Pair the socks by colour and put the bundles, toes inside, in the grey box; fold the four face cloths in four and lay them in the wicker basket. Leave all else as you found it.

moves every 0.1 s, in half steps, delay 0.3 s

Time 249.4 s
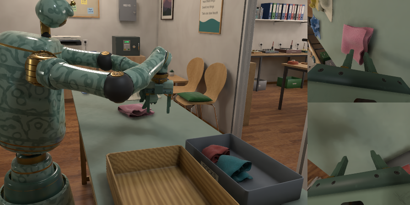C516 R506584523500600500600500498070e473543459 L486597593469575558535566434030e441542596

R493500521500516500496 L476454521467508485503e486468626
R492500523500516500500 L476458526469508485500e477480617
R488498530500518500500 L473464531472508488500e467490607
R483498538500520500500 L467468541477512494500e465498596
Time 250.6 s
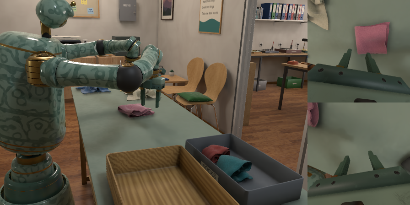C516 R496584549500600500591500458057e480537481 L467576621496598519519519404044e417532665

R465500579502520501500e499496576 L456496574491518501500
R467502578500520500500e496494575 L460498569495516502500
R469506578500520500500 L461500565497516501500
R468508580502520501500 L463500564496516501500
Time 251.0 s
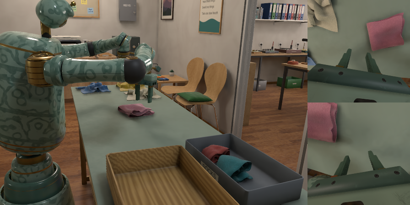C516 R488584568500600500582500443057e481535498 L457574639500600509505509400044e399537678

R468510582502520501500 L464498562496516501500
R468512582502520501500 L464500562497516501500
R468514582502520501500 L467500560497516501500
R468518582500520500500 L467498559497516501500
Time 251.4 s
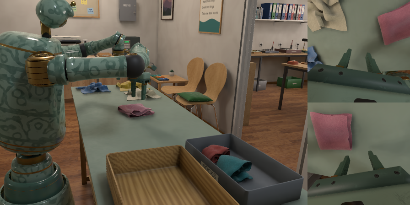C516 R481586586500600499572500431057e478534515 L448574653501600505492505400044e385539684

R467520584500520500500 L467498559497516501500
R466520586502518501500 L470500557497516501500
R468518580503518499500 L472500550497514501500
R481512549503512499500 L483498530497508501500
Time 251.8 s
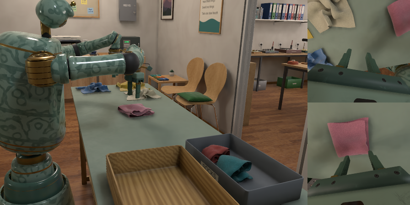C516 R474589604500600499561499420057e470535534 L441574667501600502479502402044e373540686

hold
hold
R501498498
hold
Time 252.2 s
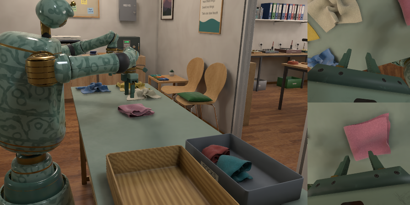C516 R469593618500600500552500414057e462536545 L437574676500600500471500404044e368540687

hold
hold
hold
hold
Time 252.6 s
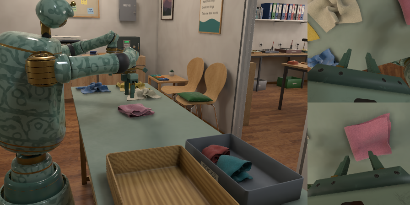C516 R469593618500600500552500415057e463536545 L437574675500600500471500404044e368540687

R498498499
hold
hold
R498518512502500494494
R498536525506498487489
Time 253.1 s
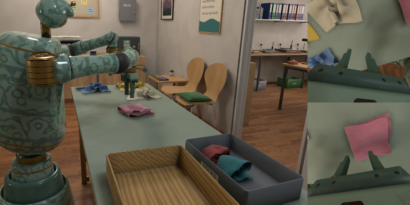C516 R469593617500600500552500415057e463536545 L437574675500600500471500404044e368540687

R497540527509498486500
R499536521509500486496
R497532514509500486500
R497526508508498488500
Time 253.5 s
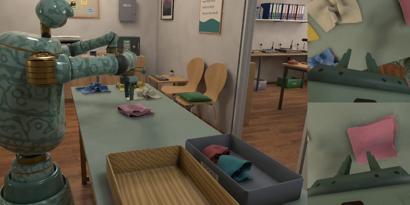C516 R469599622507600504553500415046e461540547 L437574675500600500471500404044e368540687

R499524502
R500522500
R500520500
R498518499
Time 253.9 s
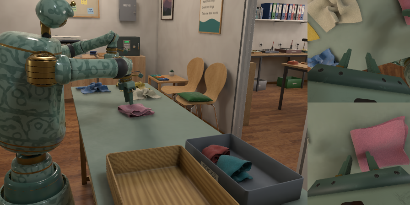C516 R468605624515599509554500416042e461543546 L437574675500600500471500404044e368540687

R498516499
R500514500
R500512500
R498510499
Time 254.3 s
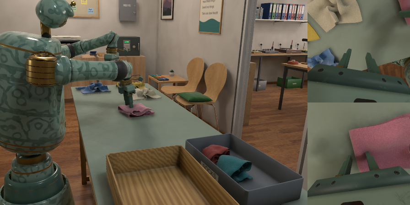C516 R468609624515599509554500416042e460546547 L437574675500600500471500404044e368540687

hold
hold
hold
hold
R501508498502500501493
